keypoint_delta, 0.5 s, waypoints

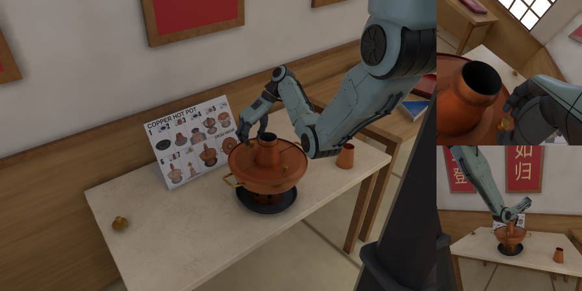R 95 685 1012, -8 100 4, -89 -5 -46, 36, tips 19 28 149, 31 84 150, 8 84 150, -13 48 79. Base. Camera 911, -3 57 82, 100 6 0

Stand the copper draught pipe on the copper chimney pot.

R555478557525502512458495512t500484500i500515500m500515500r500500500 B500500500
